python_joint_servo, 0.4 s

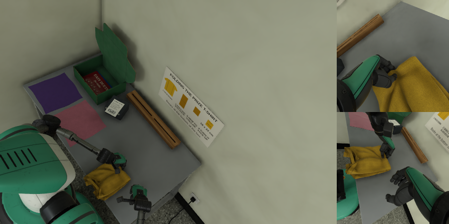R joints 4 71 -18 130 73 -58 0, 340 -195 112, -18 4 -98, 71 70 -10, 39, tips 15 20 124, 21 74 126, 4 74 126, -13 75 122, -28 76 110. L joints 42 30 -71 110 22 -77 73, 398 -5 23, -17 -13 -98, -98 5 17, 0, tips 17 -46 121, 22 -60 126, 4 -56 125, -13 -53 122, -28 -54 110. Torso joints 310. Base. Camera 20 -428 1534, 48 30 -82, 74 -65 19
right.servo_j([0.066, 1.237, -0.318, 2.277, 1.276, -1.019, -0.003])
right.gripper.move(0.039)
right.move_thumb(0.015, 0.020, 0.124)
right.move_index(0.021, 0.074, 0.126)
right.move_middle(0.004, 0.074, 0.126)
right.move_ring(-0.013, 0.075, 0.122)
right.move_little(-0.028, 0.076, 0.110)
left.servo_j([0.726, 0.526, -1.244, 1.919, 0.387, -1.352, 1.267])
left.gripper.move(0.000)
left.move_thumb(0.017, -0.046, 0.121)
left.move_index(0.022, -0.060, 0.126)
left.move_middle(0.004, -0.056, 0.125)
left.move_ring(-0.013, -0.053, 0.122)
left.move_little(-0.028, -0.054, 0.110)
torso.move(0.310)
base.move(0.000, 0.000, 0.000)

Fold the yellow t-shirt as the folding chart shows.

right.gripper.move(0.040)
right.move_middle(0.004, 0.074, 0.125)
right.move_little(-0.028, 0.076, 0.109)
left.servo_j([0.744, 0.533, -1.226, 1.968, 0.380, -1.391, 1.269])
left.move_thumb(0.016, -0.053, 0.119)
left.move_index(0.021, -0.049, 0.123)
left.move_middle(0.004, -0.053, 0.124)
left.move_ring(-0.013, -0.052, 0.122)
left.move_little(-0.028, -0.053, 0.110)
base.move(0.000, 0.000, -0.001)
